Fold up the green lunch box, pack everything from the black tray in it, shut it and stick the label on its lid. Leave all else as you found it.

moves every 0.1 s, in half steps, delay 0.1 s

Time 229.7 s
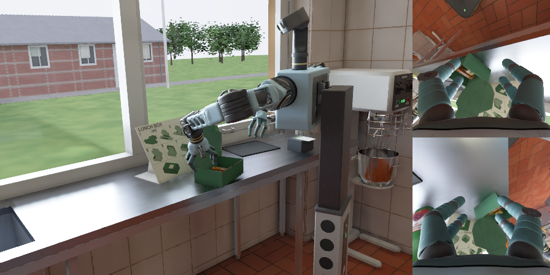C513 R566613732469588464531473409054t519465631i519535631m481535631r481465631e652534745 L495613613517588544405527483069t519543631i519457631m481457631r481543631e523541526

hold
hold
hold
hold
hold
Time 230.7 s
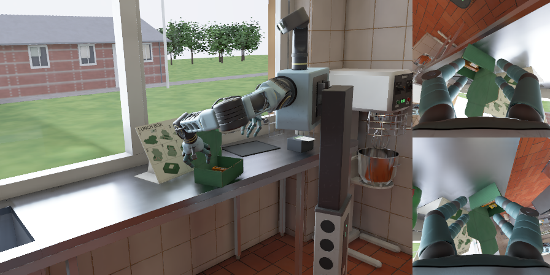C513 R552610731461578452556479420044t519470631i519531631m481530631r481470631e649560744 L489611624524579557403521512047t519531631i519468631m481468631r481532631e518551531

R386482487490444554500i500495500m500495500r500505500 L446480592554554516500t500495500i500508499m500508499r500492499
R386484487491448549500t500506499i500489498m500489498r500510498 L446484592552550517500t500499500i500502500m500502500r500498500
R389488490492454545500t500501500i500498500m500498500r500501500 L448488591545544515500t500495499i500507499m500507499r500493499
R403498494495468531500t500508499i500487497m500487497r500512497 L455498580531532511500t500497500i500503500m500502500r500498500
R423504496497482518500t500499501i500503501m500503501r500498501 L463506567517518507500t500496499i500506499m500506499r500494499
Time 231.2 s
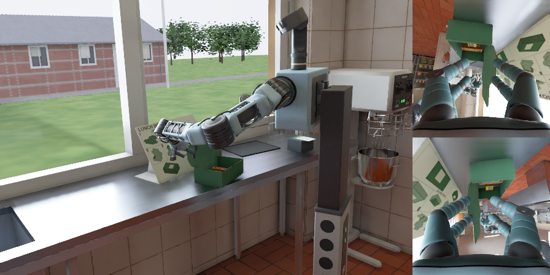C513 R529608729459560432585498447030t519476630i519522630m481522631r481477630e623579739 L477608643540560569413502549036t519526631i519474631m481474631r481526631e509567550

R453506499501494508500 L478508543t500501500i500500501m500500501r500500501
Rm500507501 Lt500500501
Lt500501501
Rr500498500 Lm500499500r500501500
hold
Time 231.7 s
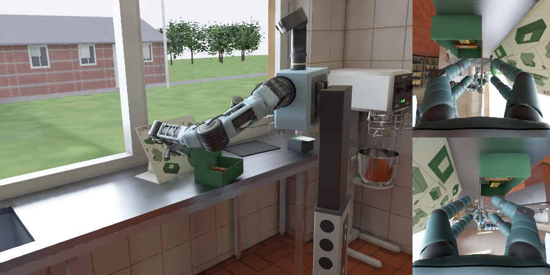C513 R523609729459559431586501449034t519475631i519525631m481525631r481475631e617580738 L474609648541559570414499551035t519526631i519474632m481474632r481526632e507570556

R500500500
hold
R500500500
R500498500 L499498498
R500498500 L499498496
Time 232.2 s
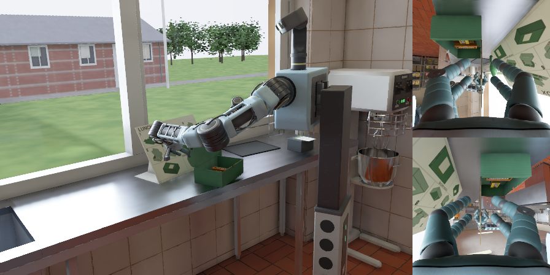C513 R522609729458559431586501449034t519475631i519525631m481526631r481474631e617580738 L474609648541559570414499551035t519526631i519474632m481474631r481526631e507570556

hold
hold
hold
hold
R494514481500502500500t500505500i500494500m500495500r500505500 L513514519500504500500t500495500i500506500m500505500r500495500
R484530463500504500500 L523528537500508500500
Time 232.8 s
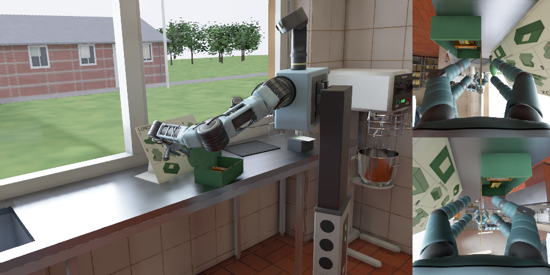C513 R522609729458559431586501449033t519476631i519525631m481525631r481475631e616580738 L474609649541559570414499551034t519525631i519475632m481475631r481525631e506570557

R477538451t500505500m500495500r500505500 L528538548t500495500i500507500m500505500r500495500
R476538453500504500500t500505500i500494500m500495500r500505500 L528538548t500494500i500507500m500505500r500495500
R478532459t500505500i500494500m500495500r500505500 L525532538t500495500i500506500m500505500r500495500
R483524468t500505500i500494500m500495500r500505500 L522524529t500494500i500507500m500505500r500495500
R491514480t500505500i500494500m500495500r500505500 L516514518t500494500i500507500m500505500r500495500
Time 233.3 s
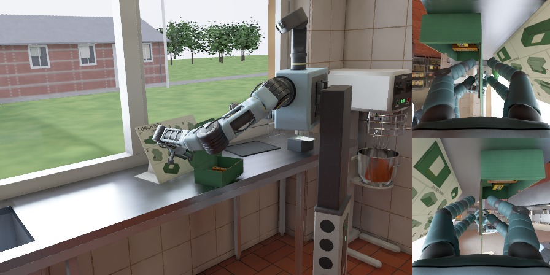C513 R517616720457559432585500447015t519484631i519516631m481517631r481483631e614584735 L479617658544559568416500554015t519516631i519485632m481482631r481518631e507575564

Rt500505500i500494500m500495500r500505500 Lt500494500i500507500m500505500r500495500
R501502496t500505500i500494500m500495500r500505500 Lt500494500i500507500m500505500r500495500
Rt500506500i500494500m500495500r500505500 Lt500494500i500507500m500505500r500495500
Rt500506500i500494500m500495500r500505500 Lt500494500i500506499m500505500r500495500
Rt500504500i500495500m500495500r500505500 Lt500497500i500501499m500505500r500495500
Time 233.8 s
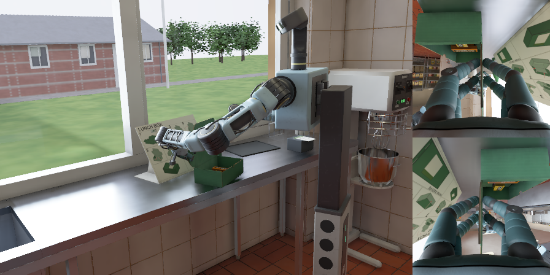C513 R516618719457559432585501447001t519491632i519508632m481510631r481489631e613585734 L480618659543559568416499554000t519508632i519492632m481489631r481511631e507575564

Rt500500499i500499499m500495500r500505500 Lt500500499m500505500r500495500
R503500497500504500500t500499499i500499499m500495500r500505500e506496504 L504500499500496500500m500505500r500495500
R510500492501526502500t500508497i500489495m500493497r500508496 L511500494501474502500t500494497i500510496m500505497r500495497
R518500486501550502500t500518492i500475487m500480488r500521488 L520500489501448502500t500489496i500516493m500511494r500489494
R525500479501570502500t500526485i500465475m500468476r500533476 L530500488503430501500t500486495i500520491m500515492r500485492
